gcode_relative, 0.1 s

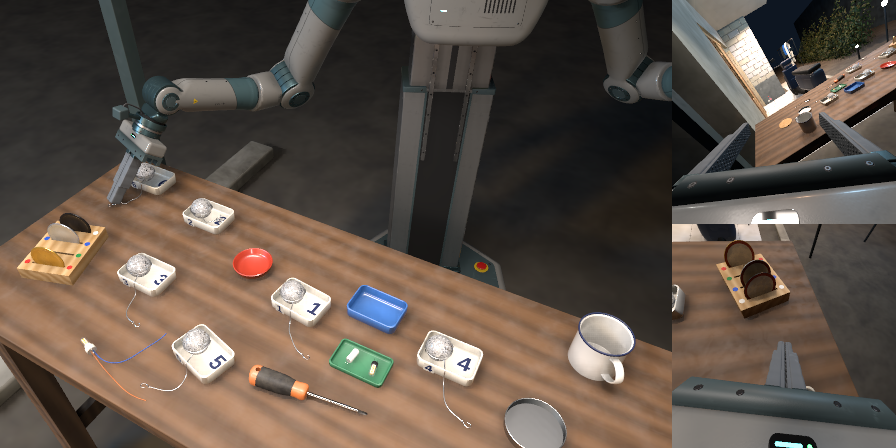R 292 -777 22, 45 -46 -77, -71 -71 1, 1. L 414 417 285, 80 -57 -19, -59 -73 -34, 128. Base. Camera 1244 -219 817, -75 -4 -67, -6 100 0

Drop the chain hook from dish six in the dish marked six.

T1 G91 G1 X-2.9 Y2.2 Z17.8 A0.0 B0.0 C1.0 S4.4
